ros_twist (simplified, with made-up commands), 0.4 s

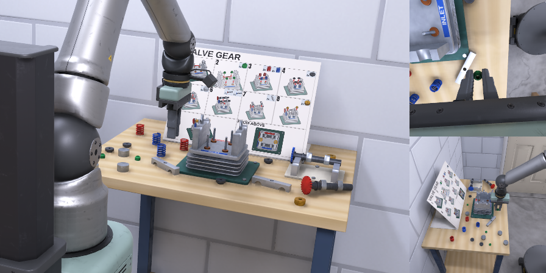R 539 -24 114, 0 0 -100, -100 0 0, 14. Camera -808 -461 545, 92 24 -29, 28 -96 8

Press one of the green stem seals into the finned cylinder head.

twist: {linear: {x: 0.109, y: -0.181, z: 0.063}, angular: {x: 0.00, y: 0.00, z: 0.00}}
gripper: {position: 0.000}
